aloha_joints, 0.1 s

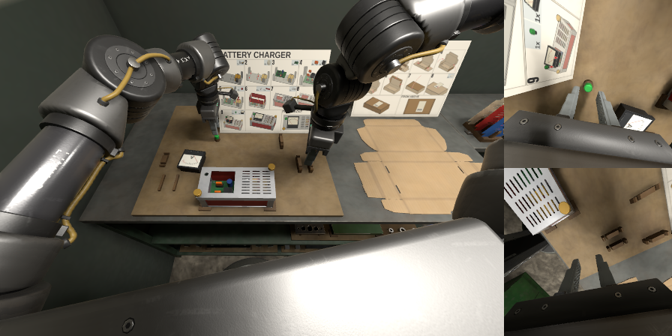R joints 124 36 -111 137 -70 18 126, 389 -229 168, 0 0 -100, 89 -45 0, 29. L joints 101 -16 -134 38 -66 44 -133, 655 28 79, -1 0 -100, -98 20 1, 32. Torso joints 719. Base. Head -11 55. Camera 122 -14 544, 56 -11 -82, -19 -98 0
[1.766, -0.271, -2.344, 0.668, -1.147, 0.760, -2.313, 0.30, 2.159, 0.623, -1.933, 2.386, -1.224, 0.318, 2.203, 0.27, 0.719, 0.000, 0.000, 0.000, -0.192, 0.960]

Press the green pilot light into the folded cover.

[1.762, -0.270, -2.343, 0.670, -1.142, 0.751, -2.312, 0.30, 2.159, 0.625, -1.933, 2.386, -1.224, 0.320, 2.202, 0.27, 0.719, 0.000, 0.000, 0.000, -0.191, 0.960]
